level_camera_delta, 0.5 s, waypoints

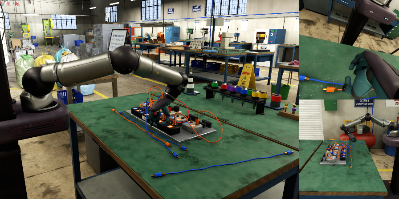R 42 423 1036, 5 97 -24, -98 0 -20, 9, tips 18 30 106, 18 64 108, 7 43 75, -10 40 66, -21 39 60. Base. Camera 510, 0 27 96, 100 0 0

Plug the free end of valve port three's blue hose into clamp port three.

R554556412482467493501t500500500m500500500r500500500l501500500 B500500500
